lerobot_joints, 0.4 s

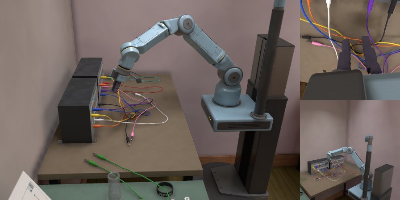R joints -5 42 27 76 -40 50 5, 695 226 169, 38 14 -91, 34 -94 0, 20. Torso joints 511. Base. Camera 621 1566 748, -6 -90 -43, -100 6 1
{"j1.pos": -4.6, "j2.pos": 41.8, "j3.pos": 26.6, "j4.pos": 76.4, "j5.pos": -39.7, "j6.pos": 50.1, "j7.pos": 4.6, "grip.pos": 27, "t1.pos": 511.0, "forward.pos": 0.0, "left.pos": 0.0, "turn_left.pos": 0.0}

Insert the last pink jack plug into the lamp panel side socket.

{"j1.pos": 0.3, "j2.pos": 41.7, "j3.pos": 34.6, "j4.pos": 80.0, "j5.pos": -37.7, "j6.pos": 48.6, "j7.pos": -10.1, "grip.pos": 27, "t1.pos": 511.0, "forward.pos": 0.0, "left.pos": 0.1, "turn_left.pos": 0.0}
